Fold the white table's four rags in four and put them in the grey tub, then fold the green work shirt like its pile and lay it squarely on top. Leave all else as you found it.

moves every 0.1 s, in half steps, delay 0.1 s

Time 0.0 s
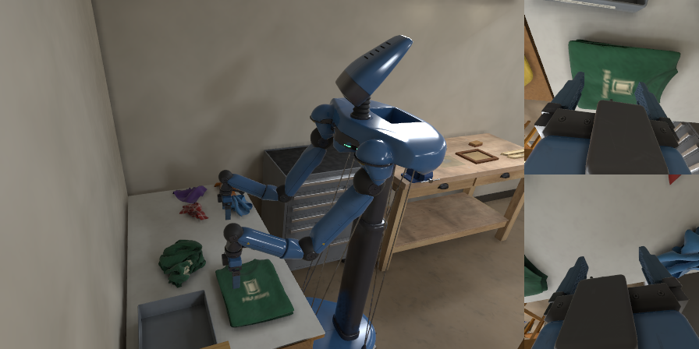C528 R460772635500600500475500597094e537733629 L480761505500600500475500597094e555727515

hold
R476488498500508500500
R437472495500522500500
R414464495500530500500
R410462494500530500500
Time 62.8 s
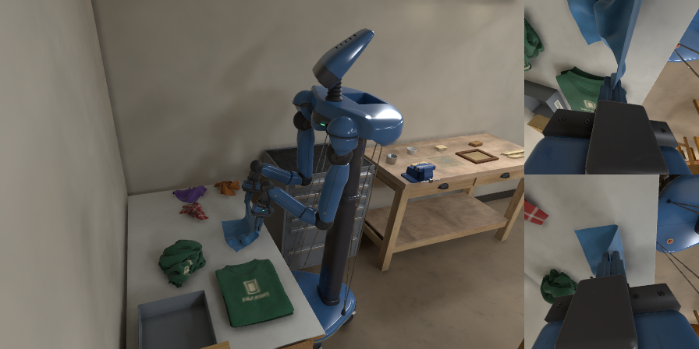C528 R487770661478597489594524524006e572742689 L503770598481595475594524522005e583742584

hold
hold
hold
hold
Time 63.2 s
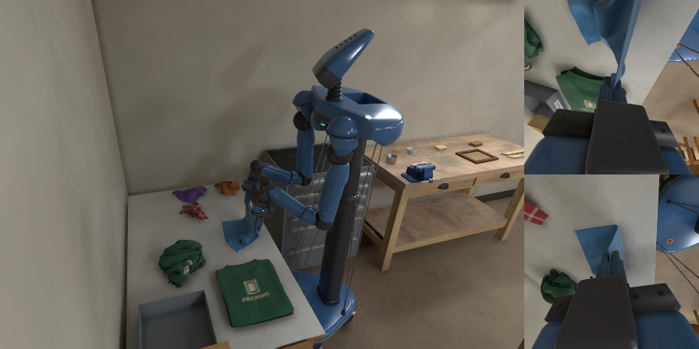C528 R487770661478597489594524524006e572742689 L503770598481595475594524522005e583742584

hold
hold
hold
hold
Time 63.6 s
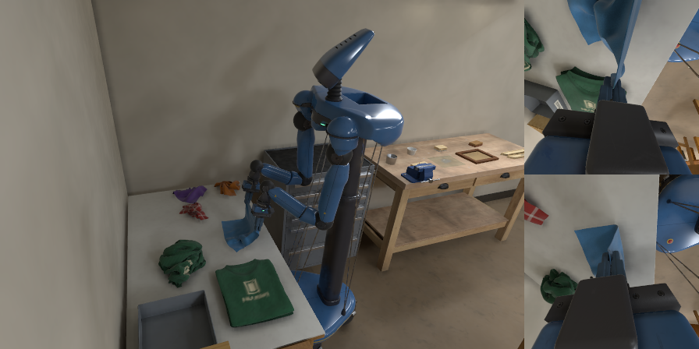C528 R487770661478597489594524524006e572742689 L503770598481595475594524522005e583742584

hold
hold
hold
hold
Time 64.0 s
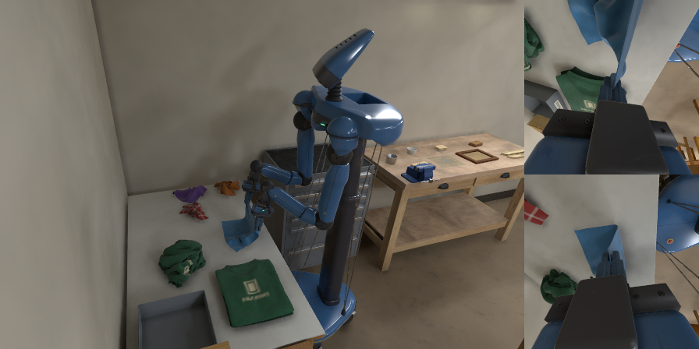C528 R487770661478597489594524524006e572742689 L503770598481595475594524522005e583742584

hold
hold
hold
hold
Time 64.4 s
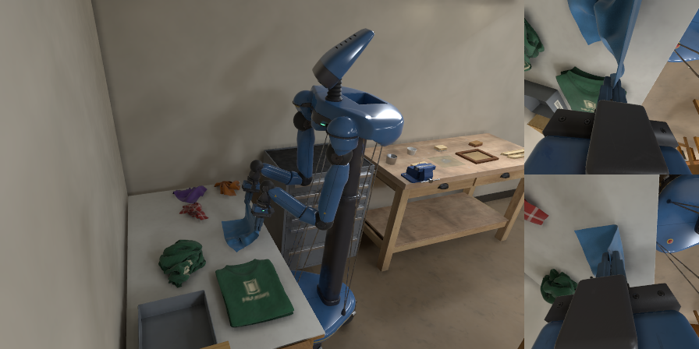C528 R487770661478597489594524524006e572742689 L503770598481595475594524522005e583742584

hold
hold
R522502508501500498500 L523502506501500498500
R544504512501502496500 L545504511501500496500
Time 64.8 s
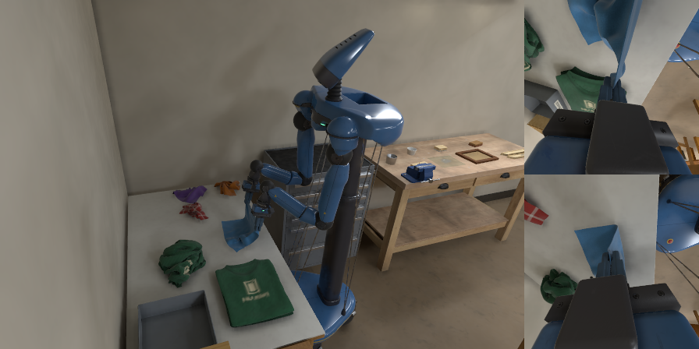C528 R487770661478597489594524524006e572742689 L503770598481595475594524522005e583742584

R553504514501502496500 L552502512501500496500
R553504514502500494500 L552504512501500496500
R551506513 L551504513504500498500
R550506515502500494500 L548504513504500501500
